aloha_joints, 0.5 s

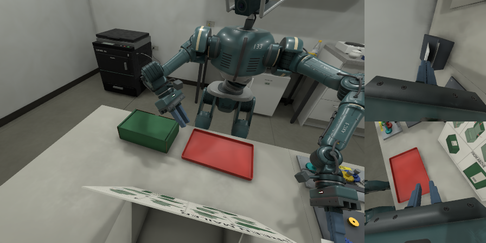R joints 52 36 -29 92 85 -93 -39, 527 -156 993, 13 63 -76, 98 -21 0, 20. L joints 92 36 -121 66 17 -28 10, 751 305 927, 91 6 -41, -41 -2 -91, 0. Torso joints 369. Base. Camera 995 -46 1387, -75 -19 -63, -29 96 6
[1.601, 0.627, -2.105, 1.158, 0.299, -0.486, 0.171, 0.00, 0.912, 0.621, -0.507, 1.607, 1.476, -1.616, -0.688, 0.18, 0.369, 0.000, 0.000, 0.000]

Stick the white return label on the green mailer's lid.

[1.661, 0.818, -2.040, 1.707, 0.106, -0.862, 0.251, 0.00, 0.907, 0.622, -0.508, 1.608, 1.474, -1.612, -0.691, 0.18, 0.372, 0.000, 0.000, 0.000]
